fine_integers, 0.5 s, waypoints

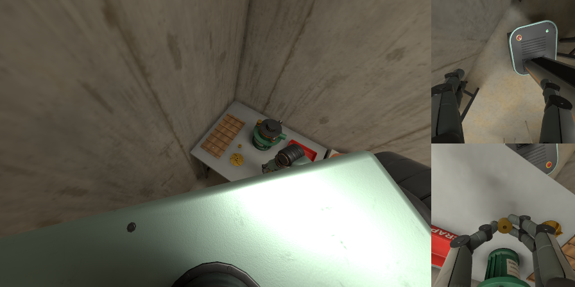R 238 -340 120, 0 0 -100, 29 96 0, 13, tips 0 -15 145, 12 16 146, -12 15 146. L 69 275 54, 0 0 -100, -27 -96 0, 126, tips 0 75 146, 12 -74 147, -12 -74 147. Base. Camera 110 -15 867, 42 -10 -90, -23 -97 0
23783,-34001,12035,-4671,-31062,57,1341,0,-1517,14457,1151,1576,14612,-1152,1492,14597,6917,27486,5351,-31107,4258,-7,12610,0,7497,14555,1151,-7362,14675,-1152,-7388,14679,0,0,0

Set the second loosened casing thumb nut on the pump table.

15899,-31650,4282,-19405,-24676,36,48,0,913,13192,1151,-499,13717,-1152,-491,13704,6906,27492,5344,-31106,4258,8,12610,0,7516,14544,1151,-7410,14652,-1152,-7399,14671,0,0,4
